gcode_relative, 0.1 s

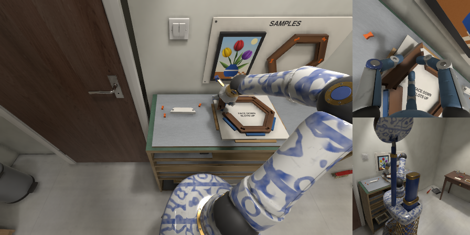R 603 -102 94, 58 -6 -81, 10 -98 15, 36, tips 0 -28 146, 18 10 144, -25 15 146. Base. Head 0 52. Camera 15 151 662, 62 0 -78, 0 -100 0

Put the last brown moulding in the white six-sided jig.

G91 G1 X-1.9 Y-12.3 Z-3.4 A0.1 B-1.1 C-2.4 S20.7
